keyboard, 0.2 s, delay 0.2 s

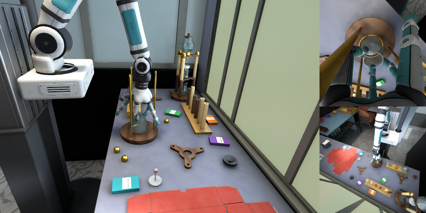R -81 427 779, -7 100 6, 23 -4 97, 46, tips 0 -30 146, 100 -33 140, 19 25 146, -19 26 146, -99 -32 140. Base. Camera 531, 2 43 90, 100 -4 0

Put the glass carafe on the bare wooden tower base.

> r2 w1 z4 thumb 0 -1 0 middle 1 1 0 ring -1 1 0
